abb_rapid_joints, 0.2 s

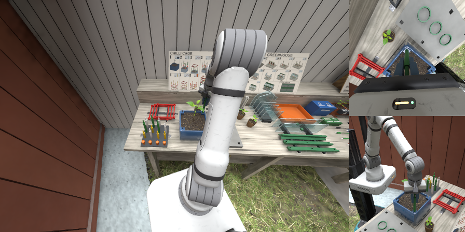R joints 30 23 105 0 53 34, 496 -253 209, -1 0 -100, -90 -43 1, 14. Torso joints 465. Base. Head -18 48. Camera -2 126 735, 64 -21 -74, -31 -95 0
MoveAbsJ [30.1,23.0,104.8,-0.1,52.7,34.5], vmax, fine, tool0;
g_MoveTo 13.9;
Set_torso [465.0];
Set_base [0.0,0.0,0.0];
Set_head [-17.9,47.9];

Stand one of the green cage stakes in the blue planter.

MoveAbsJ [30.2,23.1,104.8,-0.1,52.6,33.9], vmax, fine, tool0;
g_MoveTo 30.9;
Set_head [-17.8,48.0];
